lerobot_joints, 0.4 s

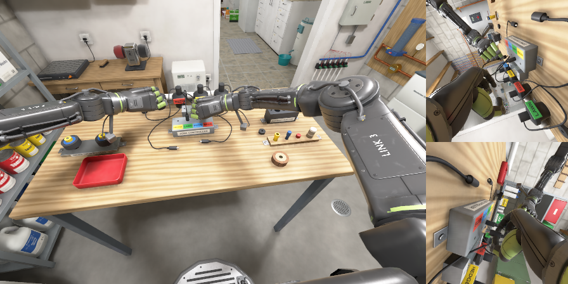R joints 94 20 -127 59 28 40 -4, 665 -11 80, 75 50 -43, -54 84 4, 3, tips 18 33 107, 18 56 109, 6 46 62, -10 43 56, -23 42 51. L joints 98 43 -115 82 11 14 9, 668 131 138, 89 -20 -40, 21 98 -3, 15, tips 17 -26 106, 17 -68 108, 7 -43 74, -10 -41 66, -22 -39 60. Torso joints 397. Base. Camera 103 -10 504, 67 -9 -74, -13 -99 0
{"right_j1.pos": 93.9, "right_j2.pos": 20.3, "right_j3.pos": -127.3, "right_j4.pos": 58.6, "right_j5.pos": 28.4, "right_j6.pos": 39.6, "right_j7.pos": -4.1, "right_grip.pos": 3, "right_thumb_x.pos": 18.3, "right_thumb_y.pos": 33.0, "right_thumb_z.pos": 106.8, "right_index_x.pos": 18.3, "right_index_y.pos": 56.3, "right_index_z.pos": 109.0, "right_middle_x.pos": 6.4, "right_middle_y.pos": 45.7, "right_middle_z.pos": 61.9, "right_ring_x.pos": -10.5, "right_ring_y.pos": 43.4, "right_ring_z.pos": 56.1, "right_little_x.pos": -22.5, "right_little_y.pos": 41.8, "right_little_z.pos": 50.6, "left_j1.pos": 97.8, "left_j2.pos": 42.9, "left_j3.pos": -115.0, "left_j4.pos": 82.4, "left_j5.pos": 10.7, "left_j6.pos": 14.3, "left_j7.pos": 9.4, "left_grip.pos": 16, "left_thumb_x.pos": 17.3, "left_thumb_y.pos": -25.5, "left_thumb_z.pos": 106.3, "left_index_x.pos": 17.1, "left_index_y.pos": -68.0, "left_index_z.pos": 107.7, "left_middle_x.pos": 6.6, "left_middle_y.pos": -43.2, "left_middle_z.pos": 74.0, "left_ring_x.pos": -9.6, "left_ring_y.pos": -40.6, "left_ring_z.pos": 65.9, "left_little_x.pos": -21.7, "left_little_y.pos": -39.2, "left_little_z.pos": 59.8, "t1.pos": 396.9, "forward.pos": 0.0, "left.pos": 0.0, "turn_left.pos": 0.0}

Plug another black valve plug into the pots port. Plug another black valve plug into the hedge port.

{"right_j1.pos": 92.7, "right_j2.pos": 20.0, "right_j3.pos": -126.2, "right_j4.pos": 57.8, "right_j5.pos": 25.4, "right_j6.pos": 39.3, "right_j7.pos": -1.3, "right_grip.pos": 0, "right_thumb_x.pos": 19.4, "right_thumb_y.pos": 45.9, "right_thumb_z.pos": 99.8, "right_index_x.pos": 21.7, "right_index_y.pos": 41.2, "right_index_z.pos": 100.3, "right_middle_x.pos": 6.4, "right_middle_y.pos": 44.8, "right_middle_z.pos": 61.4, "right_ring_x.pos": -10.8, "right_ring_y.pos": 43.7, "right_ring_z.pos": 55.3, "right_little_x.pos": -22.1, "right_little_y.pos": 41.8, "right_little_z.pos": 50.7, "left_j1.pos": 97.9, "left_j2.pos": 42.9, "left_j3.pos": -115.1, "left_j4.pos": 82.4, "left_j5.pos": 10.7, "left_j6.pos": 14.3, "left_j7.pos": 9.5, "left_grip.pos": 16, "left_thumb_x.pos": 16.7, "left_thumb_y.pos": -25.1, "left_thumb_z.pos": 106.3, "left_index_x.pos": 16.9, "left_index_y.pos": -68.5, "left_index_z.pos": 107.8, "left_middle_x.pos": 6.6, "left_middle_y.pos": -43.7, "left_middle_z.pos": 73.4, "left_ring_x.pos": -9.6, "left_ring_y.pos": -40.6, "left_ring_z.pos": 66.0, "left_little_x.pos": -21.5, "left_little_y.pos": -39.2, "left_little_z.pos": 59.3, "t1.pos": 396.3, "forward.pos": 0.0, "left.pos": -0.1, "turn_left.pos": 0.0}
